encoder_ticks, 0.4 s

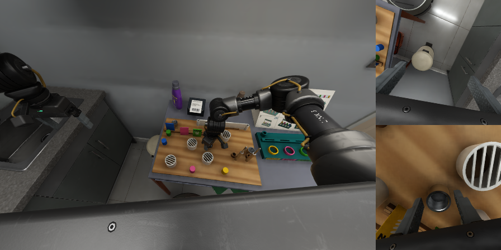R joints 78 21 -113 103 -66 -17 127, 440 -155 41, 1 0 -100, -69 73 -1, 54. L joints 135 56 -130 125 -76 19 150, 414 395 337, 0 0 -100, 4 100 0, 110. Torso joints 887. Base. Camera 122 -5 712, 57 -4 -82, -8 -100 0
2935,2283,765,3215,1298,1853,3495,54,3586,2687,571,3471,1180,2262,3756,110,887,0,0,2048

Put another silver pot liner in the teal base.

2935,2283,766,3217,1297,1854,3496,0,3586,2686,571,3471,1180,2262,3756,110,887,0,0,2048
